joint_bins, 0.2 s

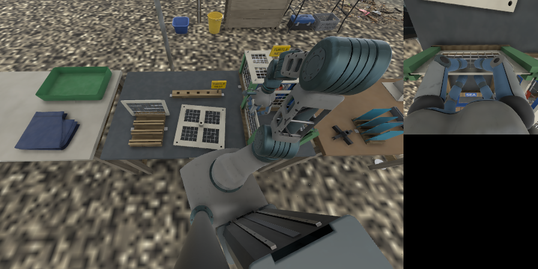R joints 82 -53 3 133 0 44 36, 322 -297 913, 0 0 -100, 42 -91 0, 29, tips 0 -24 157, 24 0 158, 0 24 158, -24 0 158. Torso joints 583. Base. Camera -2 142 1534, 41 -15 -90, -34 -94 0

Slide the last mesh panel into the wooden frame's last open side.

128 128 125 127 128 132 128 45 128 128 128 128 128 128 128 128 128 128 128 128 128 128 128 128
